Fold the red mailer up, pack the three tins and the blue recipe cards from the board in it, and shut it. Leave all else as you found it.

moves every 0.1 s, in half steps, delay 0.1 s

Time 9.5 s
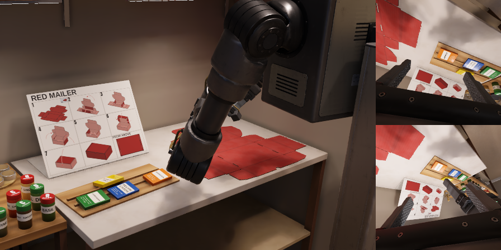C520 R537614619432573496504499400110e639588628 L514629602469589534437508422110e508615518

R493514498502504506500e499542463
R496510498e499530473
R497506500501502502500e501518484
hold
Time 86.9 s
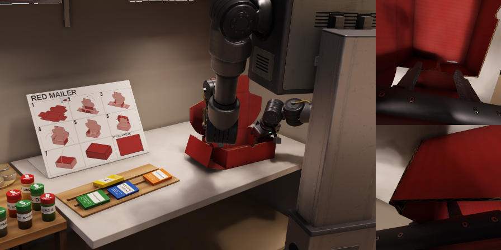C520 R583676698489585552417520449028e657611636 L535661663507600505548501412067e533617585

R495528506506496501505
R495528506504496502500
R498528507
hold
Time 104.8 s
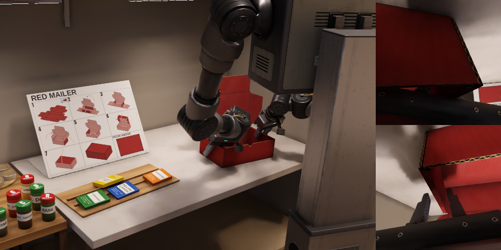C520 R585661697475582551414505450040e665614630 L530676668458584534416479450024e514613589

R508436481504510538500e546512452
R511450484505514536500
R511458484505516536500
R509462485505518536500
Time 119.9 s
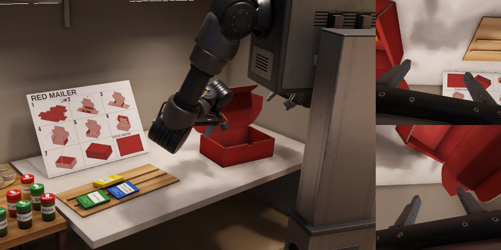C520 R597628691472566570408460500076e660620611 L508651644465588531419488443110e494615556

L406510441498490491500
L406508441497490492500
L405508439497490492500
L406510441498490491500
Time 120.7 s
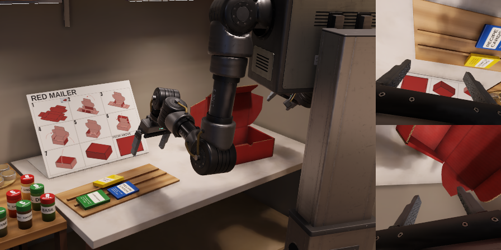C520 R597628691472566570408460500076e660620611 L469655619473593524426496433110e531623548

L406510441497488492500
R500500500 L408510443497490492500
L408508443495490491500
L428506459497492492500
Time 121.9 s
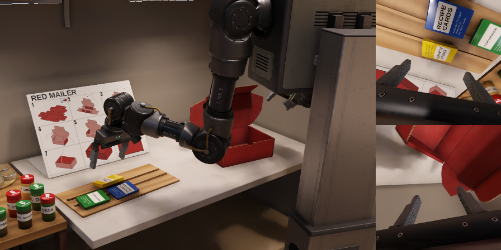C520 R596628691472566570408460500076e660620611 L442658602479596519433500426110e524621565

L502534503500502500500
L504566505
L504574505500502500500
L502562503500502500500
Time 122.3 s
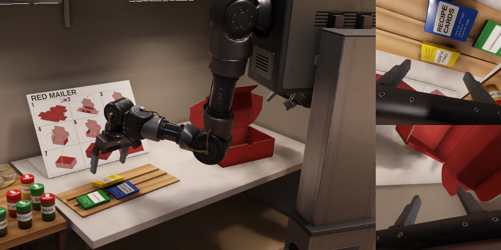C520 R597628691472566570408460500076e660620611 L443667603480596518432500426110e525622562

L501546502
L502532499
L503516500
hold
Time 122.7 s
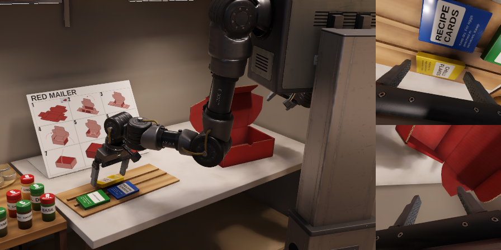C520 R597628691472566570408460500076e660620611 L443675603480596519432500427110e524622560

hold
L500500500500500500468
hold
hold
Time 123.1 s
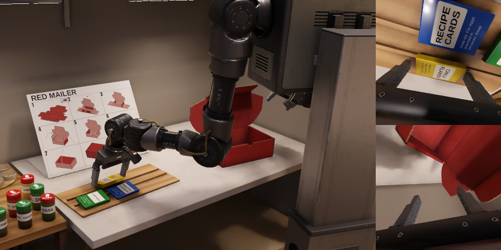C520 R597628691472566570408460500076e660620611 L443676603480596519432500427101e524622560

hold
hold
hold
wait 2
L505458504
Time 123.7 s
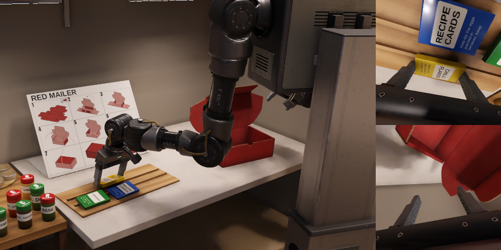C520 R597628691472566570408460500076e660620611 L443676603480596519432500427089e524622560

L516422511500502500500
L545426529500504500500
L573458545500506500500
L590476557500506500500
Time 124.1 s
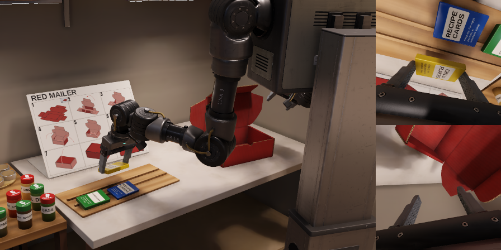C520 R597628691472566570408460500076e660620611 L451663608480596519430500428089e529622560

L595482561500508500500
L597482564502508499500
L596482565502508499500
L597482567502508499500
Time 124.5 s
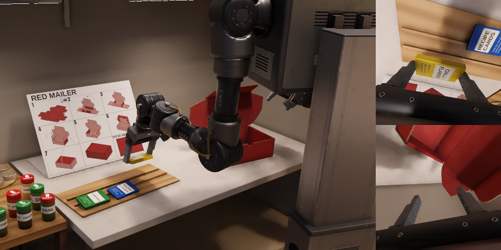C520 R597628691472566570408460500076e660620611 L471659621480596520427499432089e529623551

L599484563500508497500e481500492
L600484564500508497500e481500507
L597484564502508499500e476500518
L597482564500508500500
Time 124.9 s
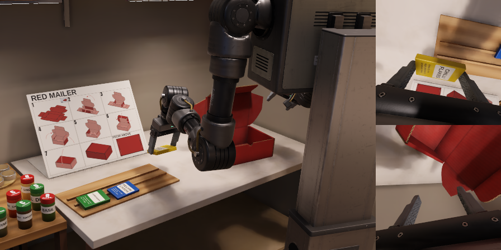C520 R597628691472566570408460500076e660620611 L491656634482596521423499436089e523623550

R500500500 L599482565502508499500
L597482564500508497500
L599484563500508497500
L599486565500508500500
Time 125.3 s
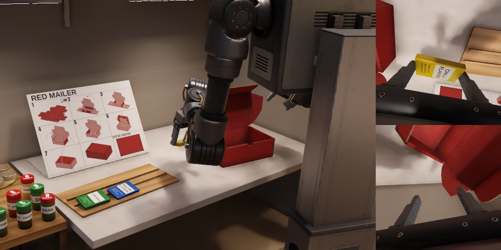C520 R597628691472566570408460500076e660620611 L511653647483596522420500440089e519622560

L595488568500508500500
L594492569
L594496569500506497500
L592498570502506499500
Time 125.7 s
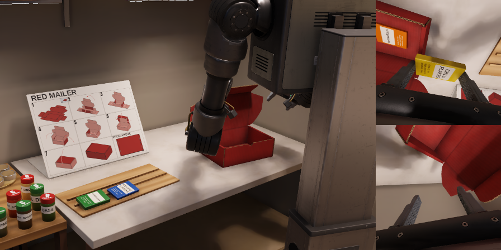C520 R597628691472566570408460500076e660620611 L530651660484596523417499444089e520619576

L593498572502506499500
L591498571500506500500
L588504568499506498500
L569528553
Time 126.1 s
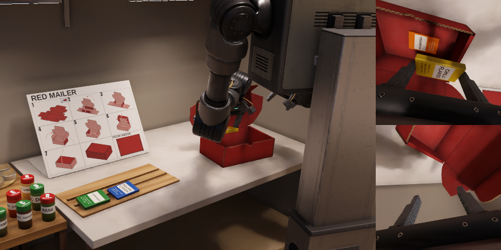C520 R597628691472566570408460500076e660620611 L549651675485596523415499447089e527613592

L548556536502502499500
L523584517
L505598504502502499500
L496586498
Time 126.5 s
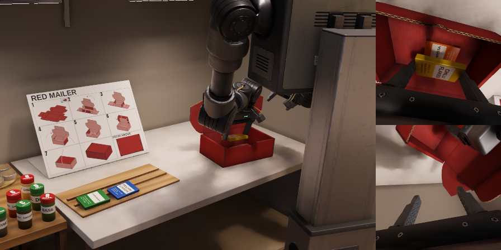C520 R597628691472566570408460500076e660620611 L556667680485596523415499448089e529611598

L496556498
L499526498
hold
L499502498
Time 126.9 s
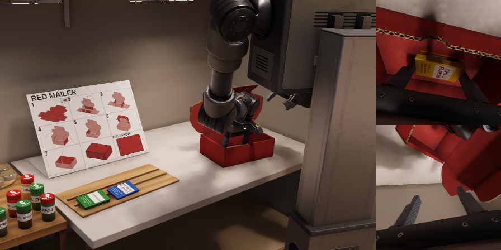C520 R597628691472566570408460500076e660620611 L555674680486596524414500448089e529611597

hold
hold
L499502498498500501513
hold
hold
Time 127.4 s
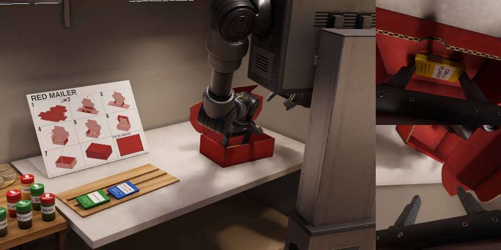C520 R597628691472566570408460500076e660620611 L555674680486596524414500448094e529611597

hold
hold
hold
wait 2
L500478500
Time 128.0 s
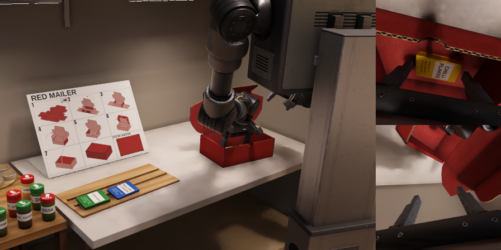C520 R597628691472566570408460500076e660620611 L555674680485596523414500448102e529611598

L500438500
L497408500
L494400495
L477420480
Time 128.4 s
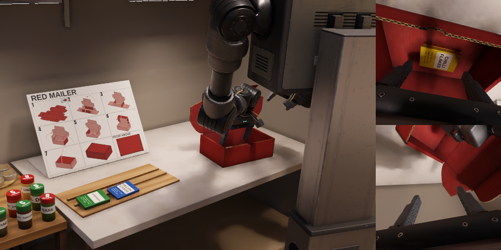C520 R597628691472566570408460500076e660620611 L555658679486596524414500448102e529611596

L453450458
L429478438
L418490430
L414498425500498500503
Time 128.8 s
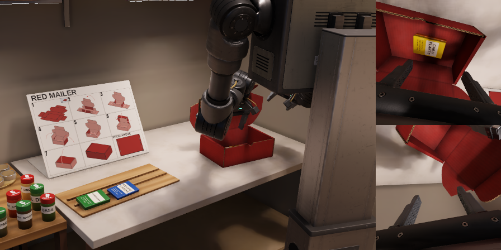C520 R597628691472566570408460500076e660620611 L544651671486596524414500448102e524616585

L416500424e482524415
L417502422
L418504424498498501500
L417508422498496501500
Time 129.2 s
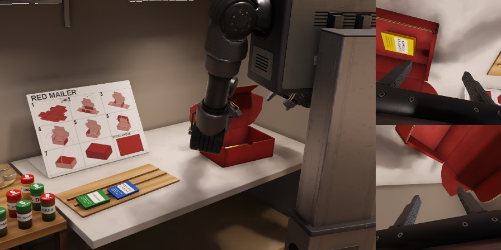C520 R597628691472566570408460500076e660620611 L525651653486596524415500448105e521621567

L417508422
L417508422500496500500
L418506424501496502500
L418506424500496503500
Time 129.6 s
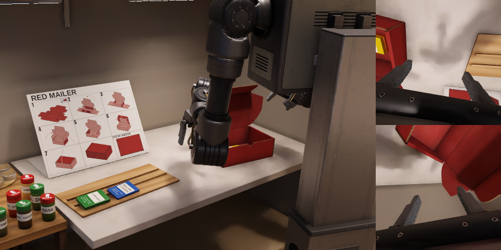C520 R596628691472566570408460500076e660620611 L510653639486596523416501446105e524623551

L420506426498496501500
L418506424500496500500
L418506424500496500500
L418506424500496503500
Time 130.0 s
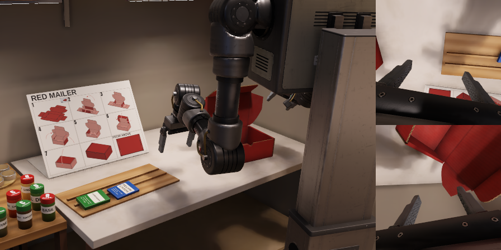C520 R597628691472566570408460500076e660620611 L493654624485596523417501444105e536622544

L418506424500494503500
L418506424
L418508424498496501500e521498544
L418508424498496501500e493502536
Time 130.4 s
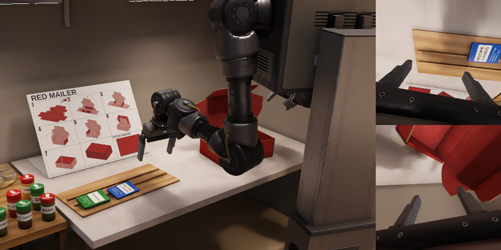C520 R597628691472566570408460500076e660620611 L476655608484596523419501442105e546622552

L416508424498496501500e475502537
L416506424498496501500e467500546
L417506422498494501500e455500547
L418506424e443500541
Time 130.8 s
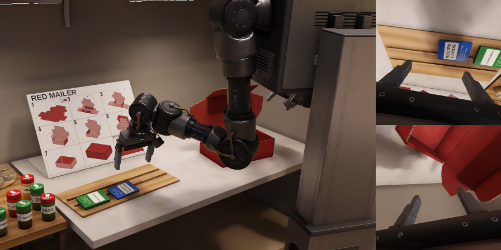C520 R597628691472566570408460500076e660620611 L459656592483596523420500440105e540622562

L420508426498496501500e432500530
L417508425500496500500
L417506425500496500500
L434504440
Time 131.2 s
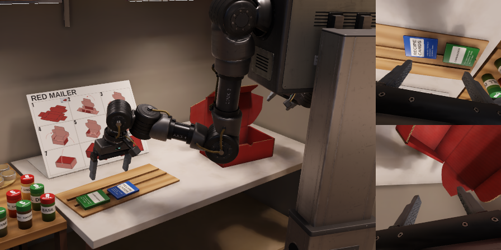C520 R597628691472566570408460500076e660620611 L440658574483596522422501437105e525621569

L467502470497498500500
hold
hold
hold
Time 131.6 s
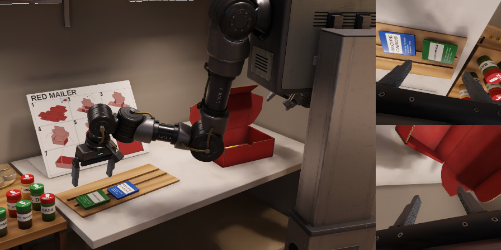C520 R597628691472566570408460500076e660620611 L436658570483596521423500437105e521621568

hold
hold
L498502501
hold
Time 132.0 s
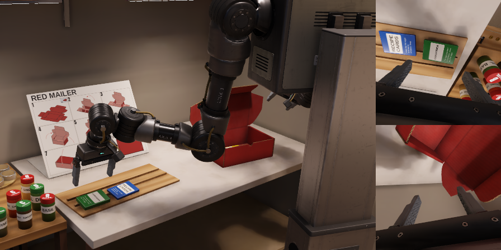C520 R596628691472566570408460500076e660620611 L436658570483596521423500436105e521621568

hold
hold
L500500500
hold
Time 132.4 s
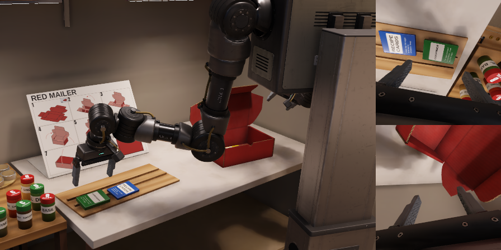C520 R597628691472566570408460500076e660620611 L436658570483596521423500437105e521621568

L500506500500500500497
L501534502500496500500
L500564503500492500500
L500572503500492500500
L500560503501494502500
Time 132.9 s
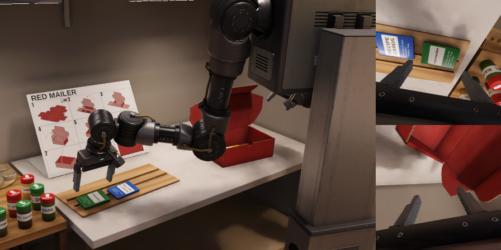C520 R597628691472566570408460500076e660620611 L436667571482596521425500434102e522620571

L501544502
L502532499
L502516499
L500506500
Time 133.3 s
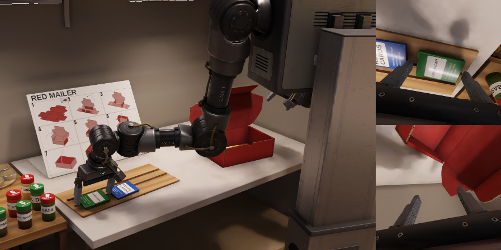C520 R597628691472566570408460500076e660620611 L436676571481596521426500433102e522620574

hold
L499500498500498500476
hold
hold
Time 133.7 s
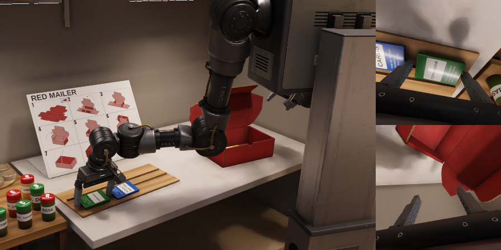C520 R597628691472566570408460500076e660620611 L436676571481596521427500432099e522620574

hold
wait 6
L502498499
hold
hold
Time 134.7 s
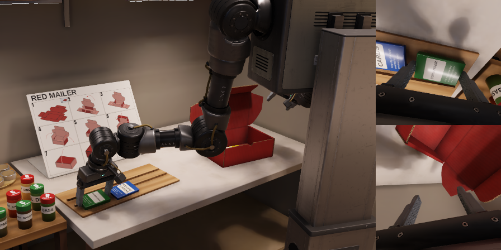C520 R597628691472566570408460500076e660620611 L436676571481596521427500432089e523620574

L500498500
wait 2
L504460505
L513424513500502500500
L537430535
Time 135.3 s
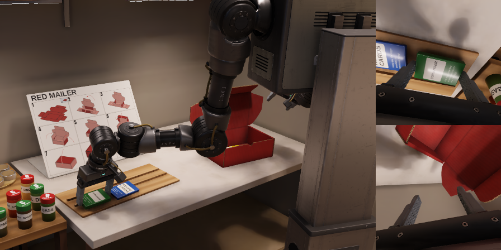C520 R596628691472566570408460500076e660620611 L437668572481596521426500432089e524620571

L562458558500504500500
L579478576500504500500
L582484580500504500500
L581486582502504499500
